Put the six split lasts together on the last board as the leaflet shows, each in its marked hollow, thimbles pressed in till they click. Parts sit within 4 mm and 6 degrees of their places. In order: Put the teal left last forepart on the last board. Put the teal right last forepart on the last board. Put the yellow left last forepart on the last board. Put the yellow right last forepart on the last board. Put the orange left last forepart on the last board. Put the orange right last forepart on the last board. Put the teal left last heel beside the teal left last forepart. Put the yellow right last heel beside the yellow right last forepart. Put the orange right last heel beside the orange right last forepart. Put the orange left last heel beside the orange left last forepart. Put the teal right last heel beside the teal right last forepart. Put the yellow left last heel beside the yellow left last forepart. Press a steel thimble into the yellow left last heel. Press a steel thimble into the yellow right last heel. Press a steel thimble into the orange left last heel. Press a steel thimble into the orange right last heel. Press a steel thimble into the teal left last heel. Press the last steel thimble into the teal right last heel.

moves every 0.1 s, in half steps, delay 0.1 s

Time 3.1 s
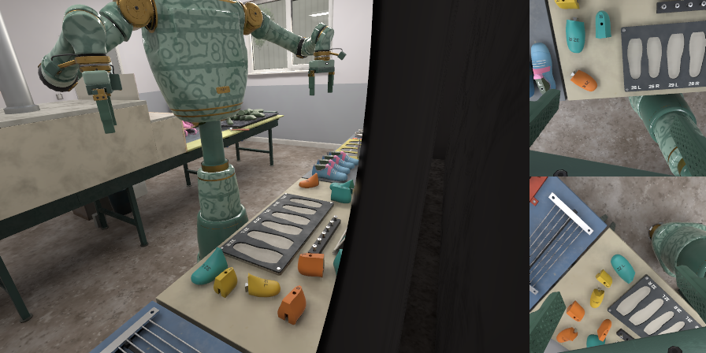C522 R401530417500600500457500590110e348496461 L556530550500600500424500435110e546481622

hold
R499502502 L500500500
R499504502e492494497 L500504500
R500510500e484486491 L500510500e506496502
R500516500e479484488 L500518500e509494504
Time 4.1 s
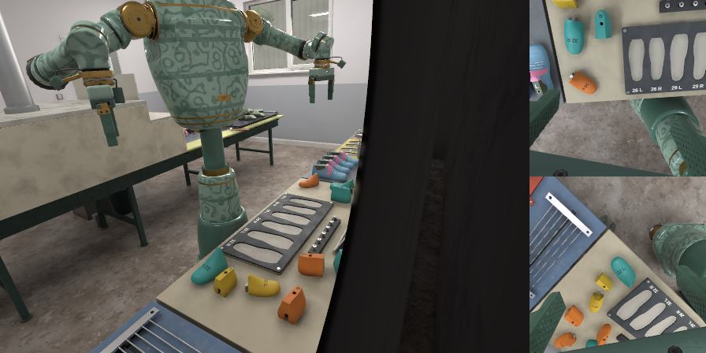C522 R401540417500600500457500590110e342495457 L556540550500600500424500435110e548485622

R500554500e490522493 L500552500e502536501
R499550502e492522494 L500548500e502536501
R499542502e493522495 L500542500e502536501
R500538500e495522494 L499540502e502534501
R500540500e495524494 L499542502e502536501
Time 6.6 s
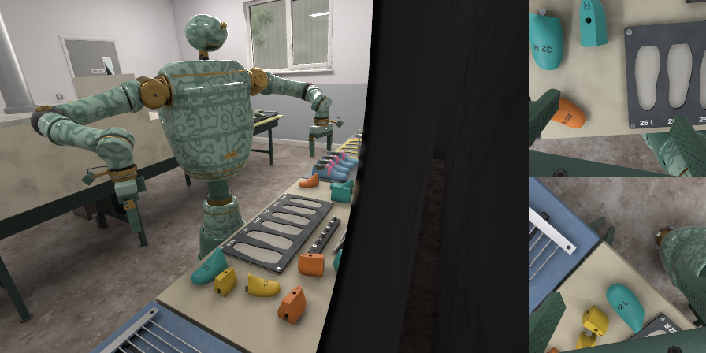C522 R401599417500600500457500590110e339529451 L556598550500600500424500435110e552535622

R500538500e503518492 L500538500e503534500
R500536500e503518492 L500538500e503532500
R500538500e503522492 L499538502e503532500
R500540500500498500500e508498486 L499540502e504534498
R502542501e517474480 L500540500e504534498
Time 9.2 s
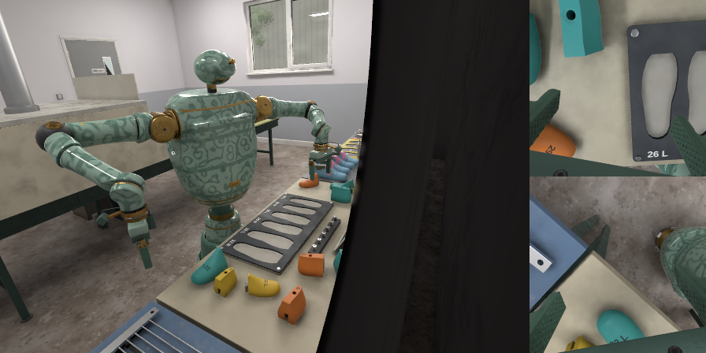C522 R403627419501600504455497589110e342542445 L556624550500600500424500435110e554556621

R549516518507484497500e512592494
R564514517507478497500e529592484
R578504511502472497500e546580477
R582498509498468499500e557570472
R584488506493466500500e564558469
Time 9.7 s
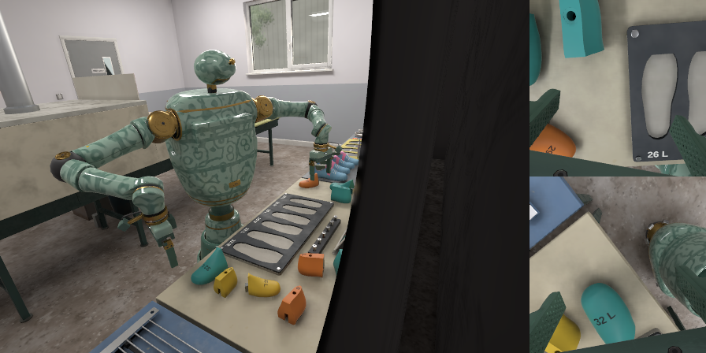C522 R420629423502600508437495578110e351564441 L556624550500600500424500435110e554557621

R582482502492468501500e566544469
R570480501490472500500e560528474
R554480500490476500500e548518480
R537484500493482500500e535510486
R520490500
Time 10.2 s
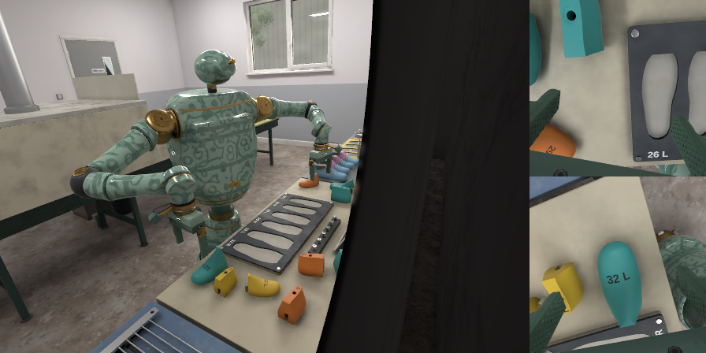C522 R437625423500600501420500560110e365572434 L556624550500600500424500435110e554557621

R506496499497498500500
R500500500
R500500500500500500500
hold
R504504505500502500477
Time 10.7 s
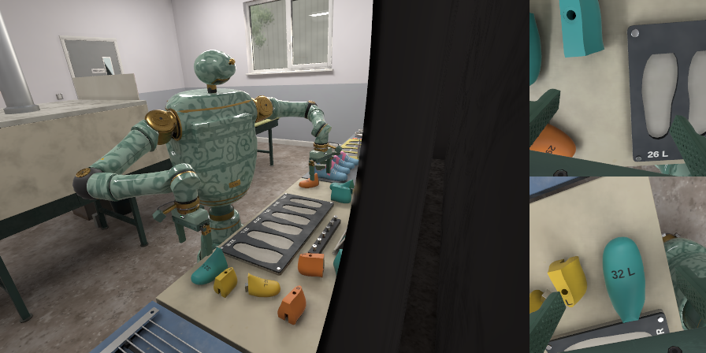C522 R438624423500600500420500559110e366572434 L556624550500600500424500435110e554557621

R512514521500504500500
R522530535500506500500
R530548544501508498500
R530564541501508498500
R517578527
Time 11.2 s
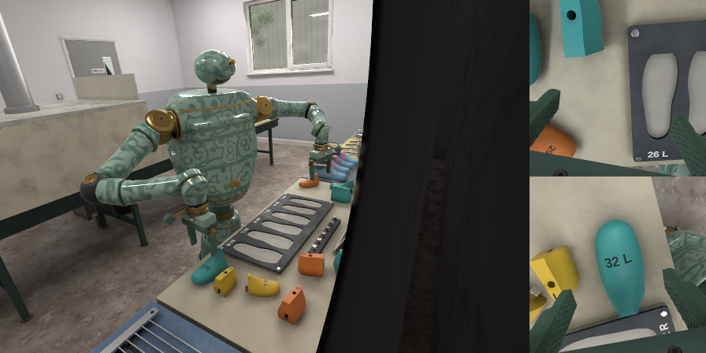C522 R443634431500600500423500564087e371579435 L556624550500600500424500435110e554557621

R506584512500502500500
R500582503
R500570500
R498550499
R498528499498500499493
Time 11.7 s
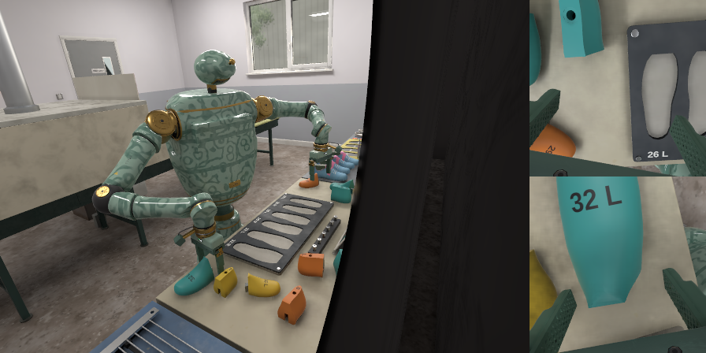C522 R444653432500600501424499565087e373588439 L556624550500600500424500435110e554557621

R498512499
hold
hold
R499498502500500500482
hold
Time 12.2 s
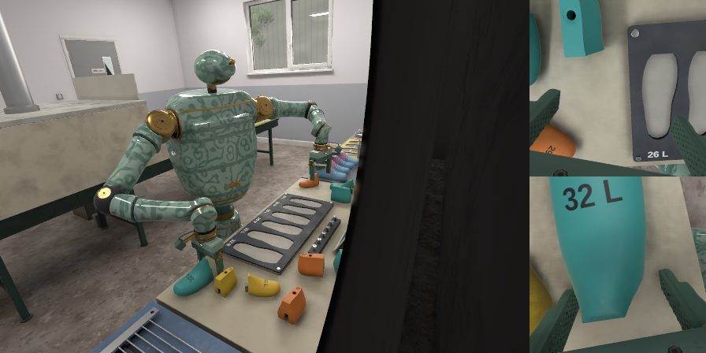C522 R444655432500600500424500565062e373588440 L556624550500600500424500435110e554557621

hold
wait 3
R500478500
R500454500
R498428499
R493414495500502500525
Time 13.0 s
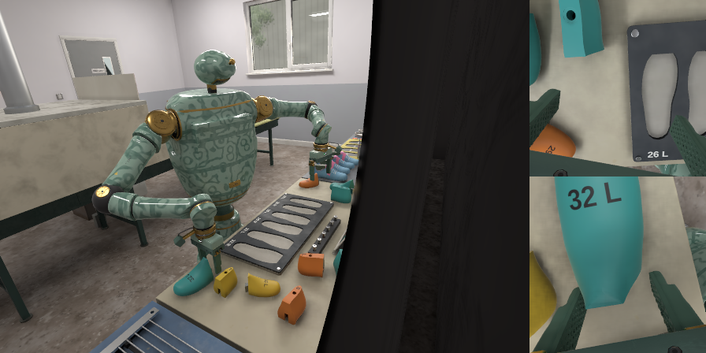C522 R444648432500600500424500565062e372584438 L556624550500600500424500435110e554557621

R474426471500506500500
R454450447502510501500
R443474435502512501500
R443490435500512500500
R456498451500510500500
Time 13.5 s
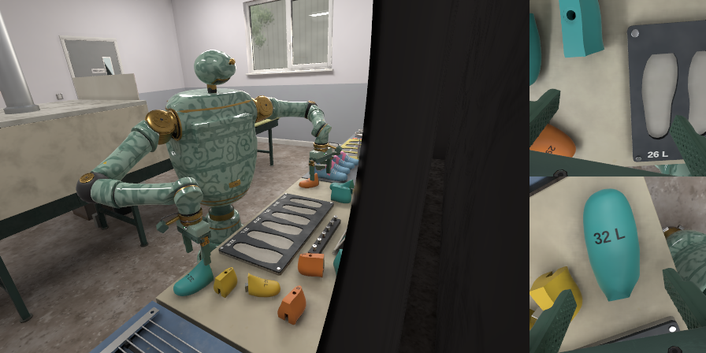C522 R435634421500600500429500570087e363573436 L556624550500600500424500435110e554557621

R473500469500508500500
R486500485
hold
hold
hold
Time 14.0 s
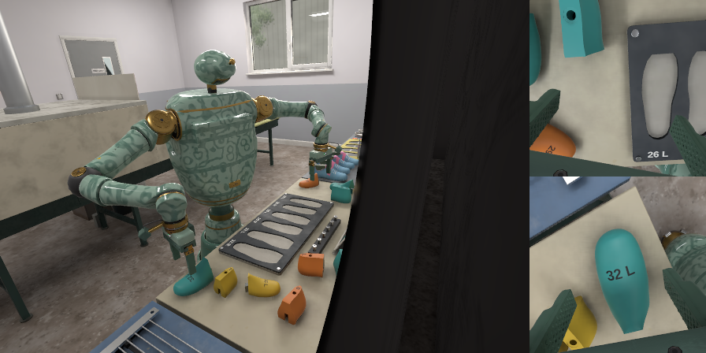C522 R430635415500600500432500573087e360572437 L556624550500600500424500435110e554557621

R507514507
R514532515
R519552521
R521562522e521546512
R516566519
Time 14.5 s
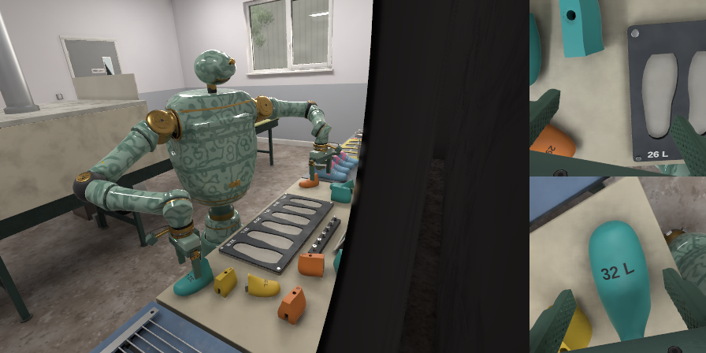C522 R433644419500600501432500573087e364578438 L556624550500600500424500435110e554557621

R509560511
R504544505
R502528501498498499493
R498514499
R499504502500500500483
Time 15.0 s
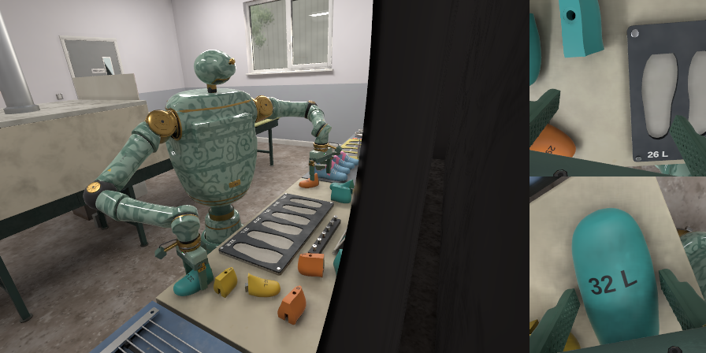C522 R434655421500600500431500573080e366584440 L556624550500600500424500435110e554557621

hold
hold
hold
hold
R500498500500500500490
hold
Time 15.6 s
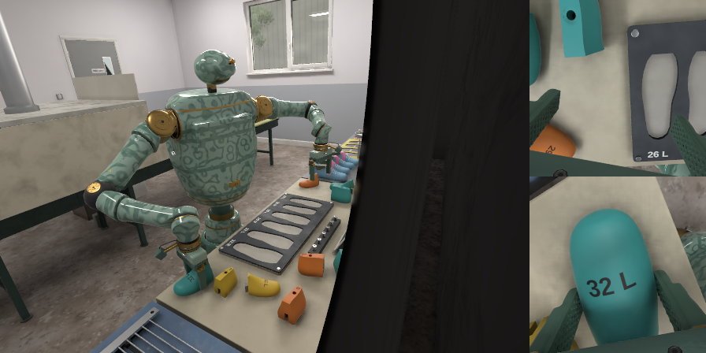C522 R434655421500600500432500573070e366584440 L556624550500600500424500435110e554557621

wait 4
R500496500
hold
hold
hold
R499476502 L505502503500512500500
R500448503500498500500 L513504507500528500477
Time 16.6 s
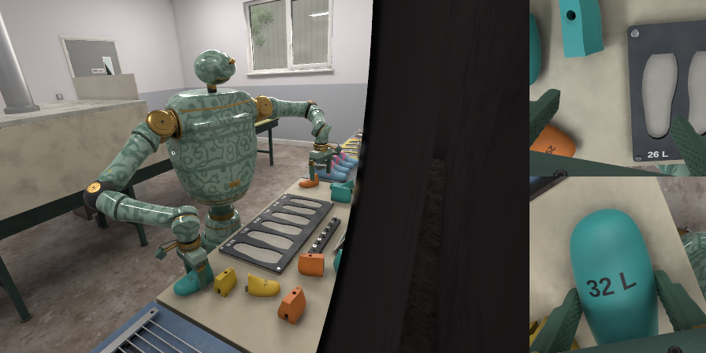C522 R434654421500600500432500573070e366583440 L556624550500600500424500435110e554557621

R511420508500492500500 L522504511500546500500
R528408520500480500500 L528506513498560499500
R553428540500460500500 L533508516498568499500
R574462558502440501500 L534508517500570500500
R588486566502432501500 L534508517500570500500
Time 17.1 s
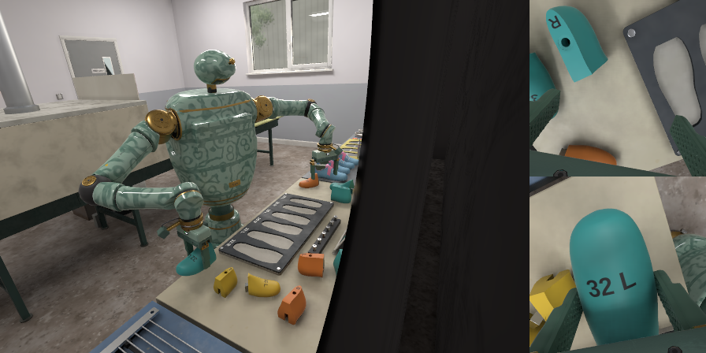C522 R442636426500600500418500557070e372580435 L563626553500600500402500479090e554554623

R591494565500430500500 L534508514500570500500
R590498567500430500500 L533506516498572499500
R589498568500430500500 L533506516498572499500
R589498568498430499500e597532513 L533508516500572497500
R587498567500432497500e596530520 L533508516501572498500
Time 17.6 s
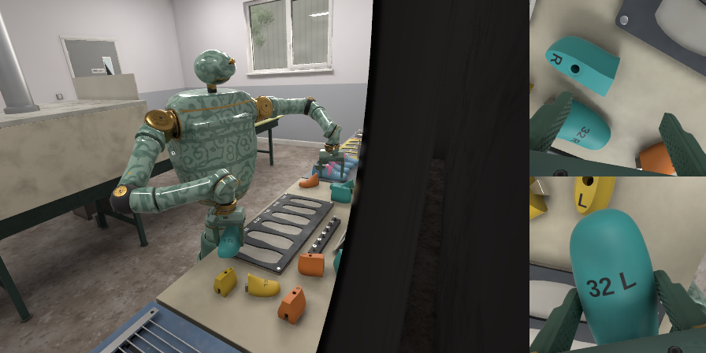C522 R465636444499600500400499496070e397588435 L572628557500600500409500542087e553552624

R587500567501430498500e596524524 L533506516500572500500
R588498566500430500500e597516530 L533506516500572500500
R588498566500430500500e598514538 L533508516498572499500
R587502564498434499500 L533508516498572499500
R573524557500442497500 L533506516501572498500
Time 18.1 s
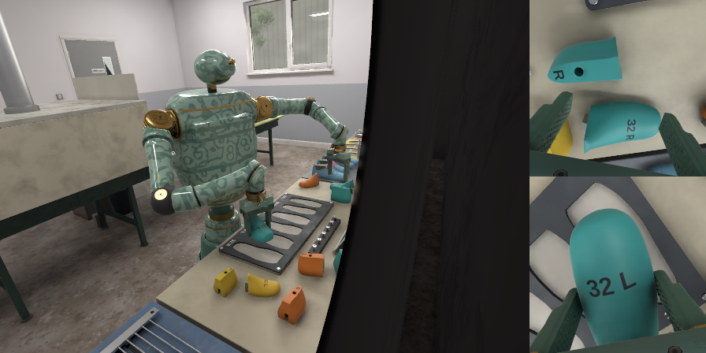C522 R489636461499600500422499437070e422593444 L581630561500600500453500588087e553552624

R556544542501456498500 L531506515501572498500
R530548524501476498500 L531508515498570499500
R511536508500490497500 L533508516498570499500
R502520501 L533508516500572500500
R498508499 L531506515500570500500
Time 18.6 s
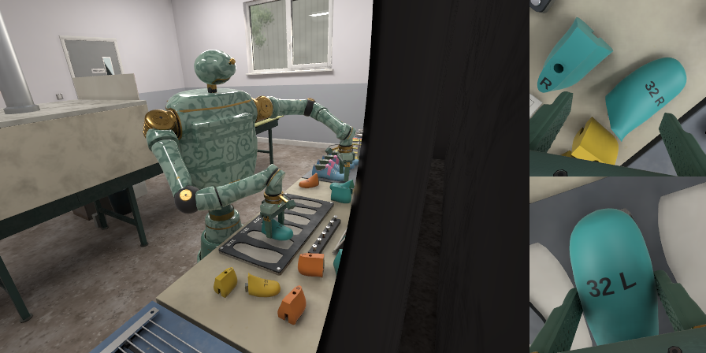C522 R499645469500600500443500418070e429598452 L589632565500600500516500599087e553554623

R498502499500502500500 L530506514500566500500
L526506511500558497500
L520504510500544497500
L513502507501528498500
L505500503500514500500
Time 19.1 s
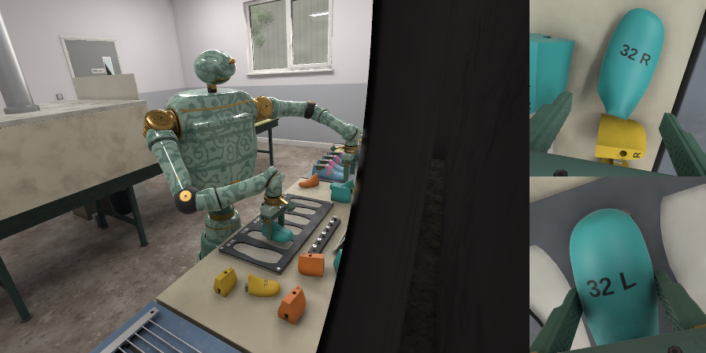C522 R499646468500600500442500419070e428599452 L596634568500600500562500578087e554557622

hold
hold
hold
hold
R501506498
R505516496500498500500
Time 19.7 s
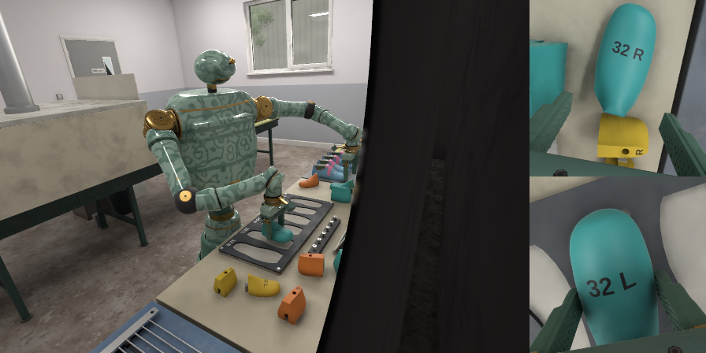C522 R499646468500600500442500419070e428599453 L597634568500600500565500576087e554557622

R507522497
R505524496
R502518497
R500512500
R500506500
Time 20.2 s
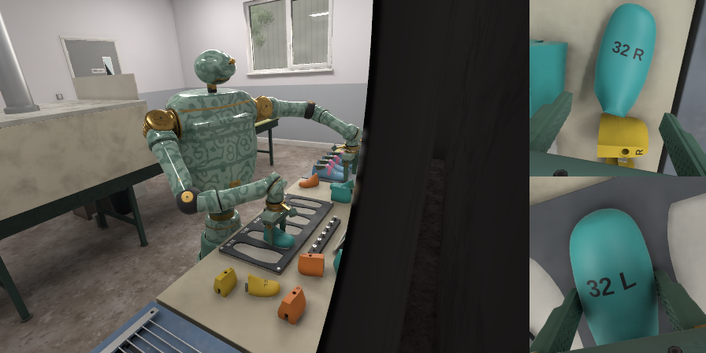C522 R500652467500600500443500418070e429600455 L597634568500600500565500576087e554557622

hold
hold
R499500502500500500511 L491514509
L481530516
L474548523500502500500
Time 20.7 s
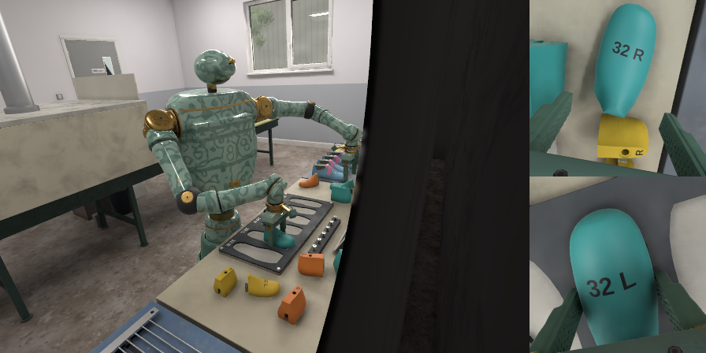C522 R500652468500600501443501418081e429600455 L596636569500600500565500576087e553556623

R500496500 L471560523
R498478499 L477564518500502500500
R495456497 L486560512
R483430490 L494544505
R468416482 L497528500500500500493
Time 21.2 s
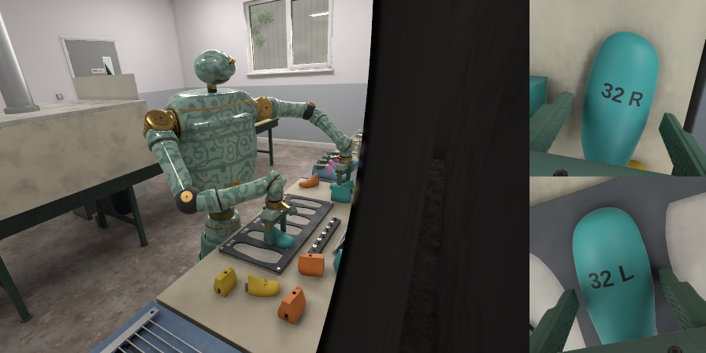C522 R500646467500600500443500418081e428597451 L590652574500600500566500575087e552561623

R454422472e469466451 L498512499
R446440469e461470455 L498504499501500498477
R454460475e465476463
R470474481e477480474
R484488491e489490487
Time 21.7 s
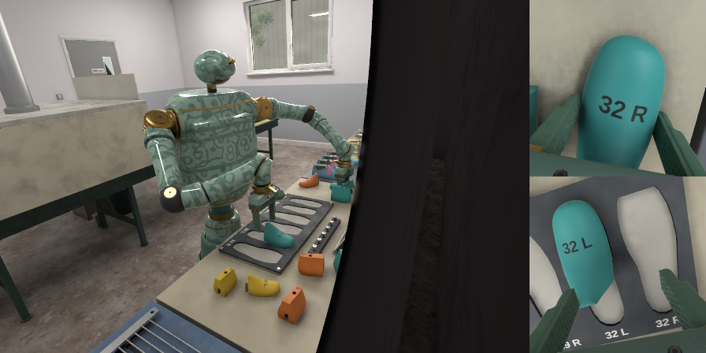C522 R489630461501600500443501418081e420590441 L590654573500600500566500575070e552562623

Re498496496
L500498503498500499490
hold
L500498500
hold
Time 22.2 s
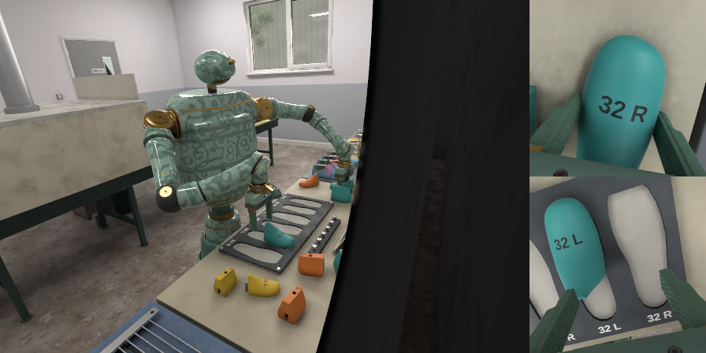C522 R488630460500600500443500418081e419590440 L590654574500600500566500575069e552562623

hold
hold
L498496499
hold
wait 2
R486498492500514500500 L500472500
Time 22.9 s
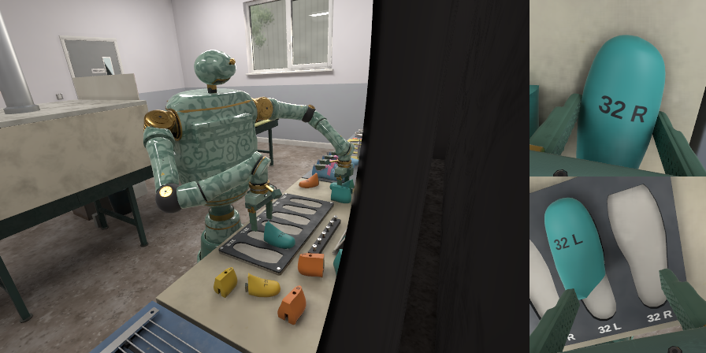C522 R488630460500600500443500418081e419590440 L590654573500600500566500575069e552562623

R473498483500532500500 L500440500
R455496473500550500500 L498404496500498500500
R444494468500562500500 L491386489500492500500
R438494463500570500500e433482477 L468400462500470500500
R436496459500574500500e430484482 L443430432500448503500
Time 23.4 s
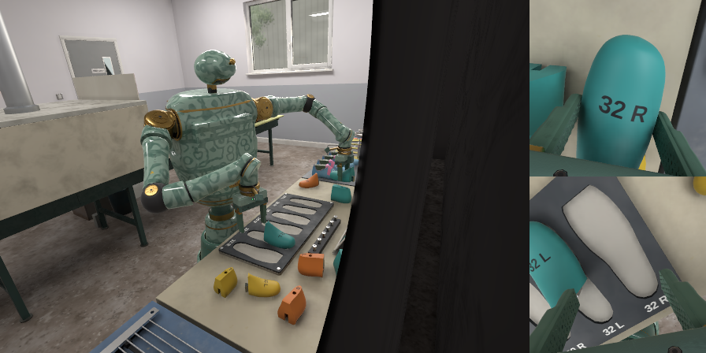C522 R476628453500600500412500452081e407586435 L588632570501600499559500581069e552546626

R436496459500574500500 L425464409500432503500
R436494459500574500493 L420486401500426500500
R436494459500574500500 L419498400500424500500
R435494461502574501500 L419498400500424500500
R435494461502574501500 L417498399500424500500
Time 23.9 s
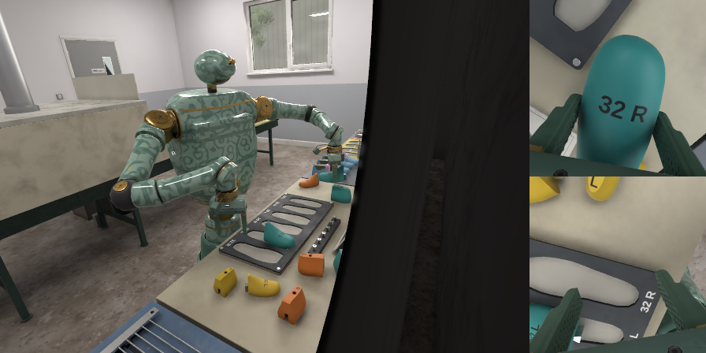C522 R460627442501600500402501518074e388580431 L567628546501600500497500600069e555566617

R436494459500574500500 L417498399500424500500
R436496459500574500500 L417498399499424502500
R435496461500574500500e434474510 L419498400499422502500
R435494461500572500500 L418498402500424500500
R435494461500574500500 L418498402500424500500
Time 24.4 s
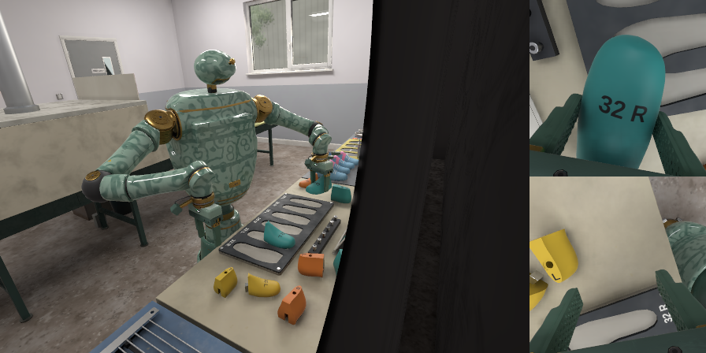C522 R443626432500600500435501576074e370572432 L546628520501600501434500576069e558581590

R435494461502574501500 L418498402498422499500
R435494461502574501500 L418498402497422500500
R435494461500574500500 L418498402497422500500e480506380
R436494462498572499500 L418498402497422500500e471502379
R441494463500568500500 L418496402498424499500e462496382
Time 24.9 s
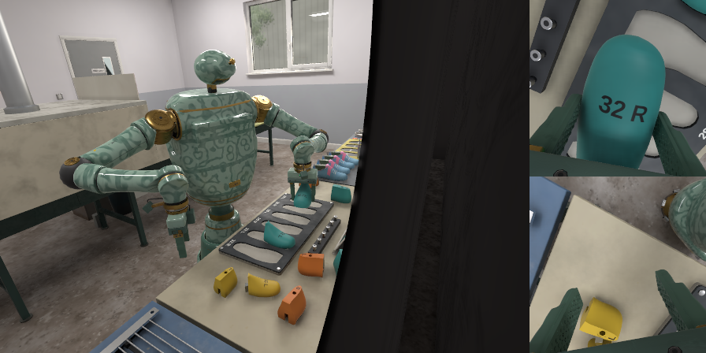C522 R426625421500600500497500600074e355562437 L525628494501600500401501516069e555583558

R447496467500562500500 L418496402499424502500e454490386
R460496477500546500500 L418498402497422500500e445488392
R473496486500528500500 L418500402497422500500e436486397
R486498492500514500500 L418498402497422500500e425484402
L418498402497424500500e417482409
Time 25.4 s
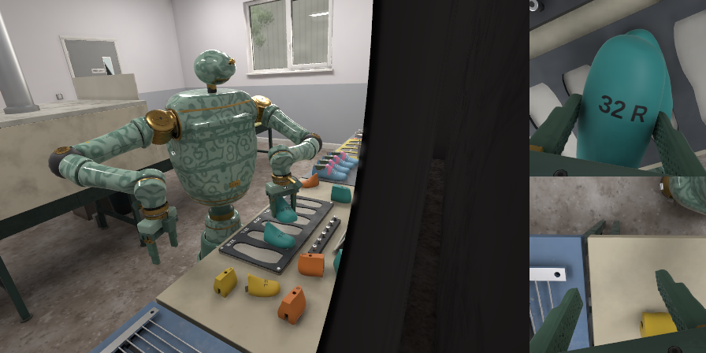C522 R417624416500600500533500594074e349556440 L504628468502600502414503449069e539579529

R500500500 L418508402497424500500e406486415
R502498501 L424522407494428501500e398492430
L444554433494446501500e411512456
L470582463496468502500
L489580487
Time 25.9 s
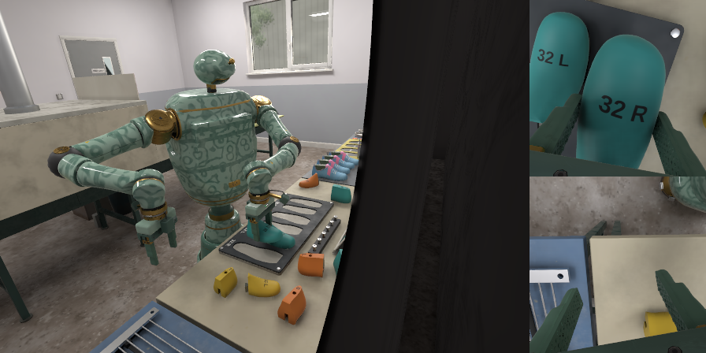C522 R417624415500600500533500594074e350556440 L487638448502600501451502413069e515579514

L498554499497496500500
L499528502
hold
L502502501
hold
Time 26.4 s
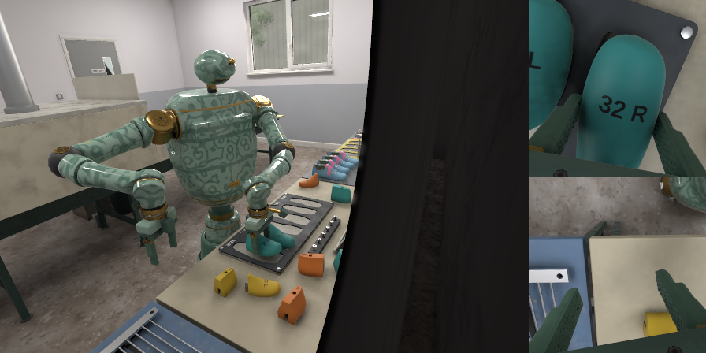C522 R417624416500600500533500594074e349556440 L487645447502600500452501412069e512582514

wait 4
L500500503
hold
hold
hold
L506506499
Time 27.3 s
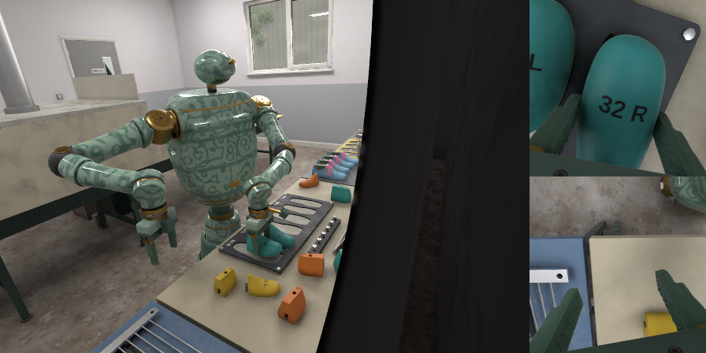C522 R417624416500600500533500594074e349556440 L487646448502600500453501412069e513582514

L511514495
L511520495
L505522496
L501520498
L500512500
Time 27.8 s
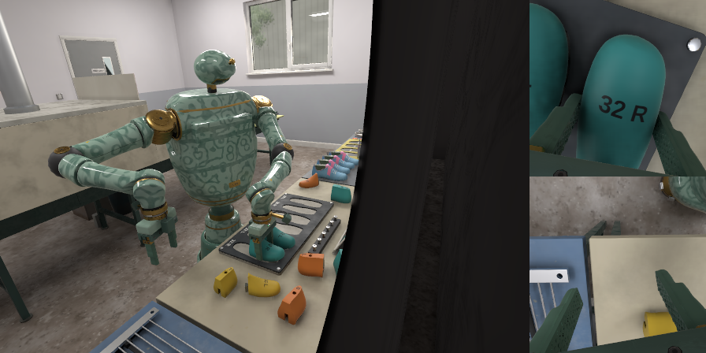C522 R417624416500600500533500594074e350556440 L489651447501600501453501412069e510583514

L500506500
hold
L502500501501498498500
hold
hold
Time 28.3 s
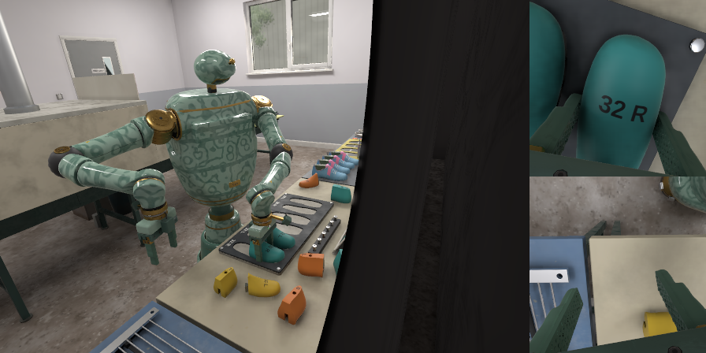C522 R417624416500600500533500594074e350556440 L489652447501600501453501412069e510583514

L500500500500500500511
L500496500
L499472502
L500444500
L500418500499500502500
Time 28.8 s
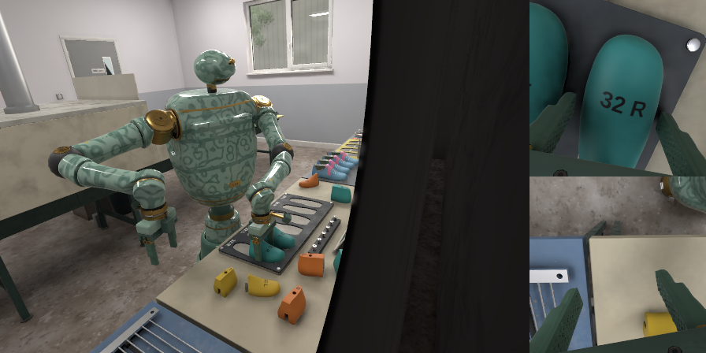C522 R417624416500600500533500594074e350556440 L489646447501600500453501412080e512582514

L499408502
L499422502
L500448500
L500474500502500501500
hold
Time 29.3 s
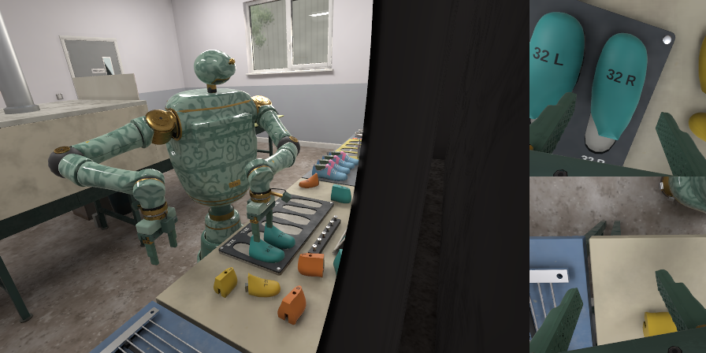C522 R417624416500600500533500594074e349556440 L489630446500600500453500412080e517576513

L499498502
hold
B500501501
B499507510
B497518526
B494531543
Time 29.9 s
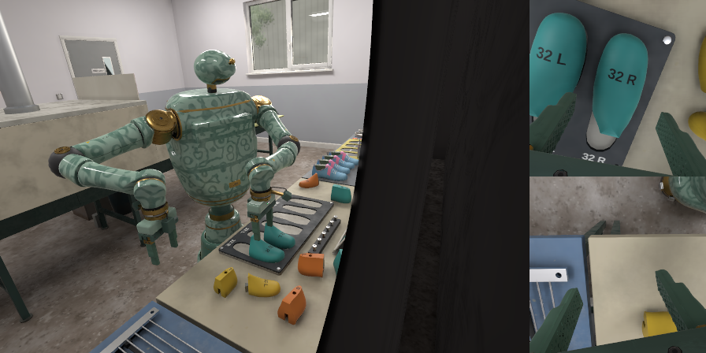C522 R420625416500600500531500595074e355556440 L491630449500600501455501411080e520576518

B492541556
B490545564
B490546565
B491542560
B493534548
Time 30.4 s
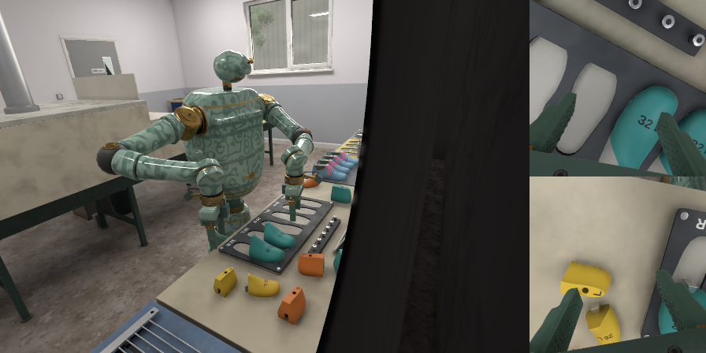C522 R462624435500600500511500599074e394556444 L525630482500600500474500403080e538576556

B496523532
B499511514
hold
hold
hold
